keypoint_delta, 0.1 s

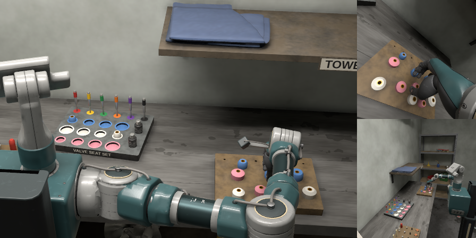R 281 967 1161, 0 100 3, 12 -3 99, 32, tips 15 23 124, 24 70 125, 6 70 125, -10 40 66, -22 39 59. Base. Camera 1058, 1 56 83, 100 -2 0

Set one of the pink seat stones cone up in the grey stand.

R548502474498499501503499500t500500500i500500500m500500500r500500500l500500499
